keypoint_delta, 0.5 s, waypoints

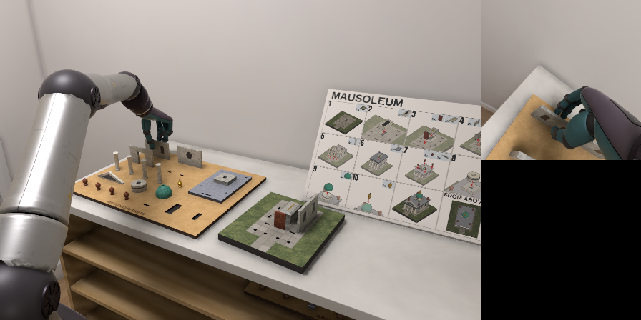R -266 427 1125, 0 100 0, 50 0 86, 20, tips 15 29 124, 24 65 126, 6 65 126, -10 40 66, -21 39 60. Base. Camera 486, 0 40 92, 100 0 0

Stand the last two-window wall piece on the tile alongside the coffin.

R500500500510500517490500483t500508500i500488500m500488500r500500500l500500500 B500500500
